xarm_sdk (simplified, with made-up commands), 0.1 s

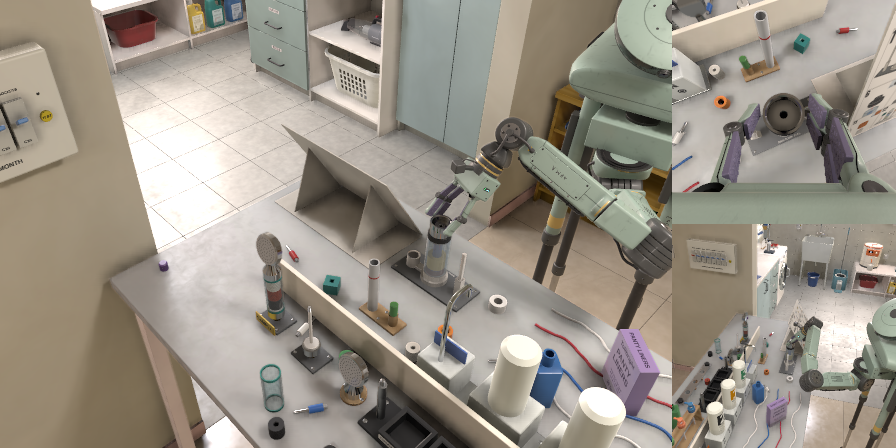R 630 -268 1074, 50 -33 -80, -55 -83 0, 61. Base. Camera 1626 188 1944, -61 -47 -64, -60 80 -1
arm.set_servo_cartesian([629.8, -267.5, 1074.3, 179.9, -37.1, -33.4])
arm.set_gripper_position(431)
base.move(0.0, 0.0, 0.0)

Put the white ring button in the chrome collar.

arm.set_servo_cartesian([627.8, -266.5, 1077.1, 179.9, -37.1, -33.4])
base.move(-0.1, -0.1, 0.0)
